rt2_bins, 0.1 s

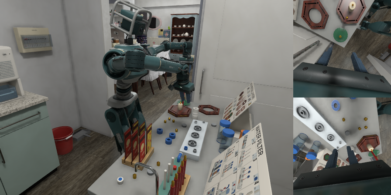R 455 -123 1045, 15 28 -95, -89 45 -1, 30. L 359 341 1112, 0 0 -100, -98 -18 0, 60. Base. Camera 592 -1092 1436, -35 86 -37, 93 38 1

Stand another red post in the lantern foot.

0 128 126 128 128 129 128 186 128 128 128 128 128 128 115 128 128 128
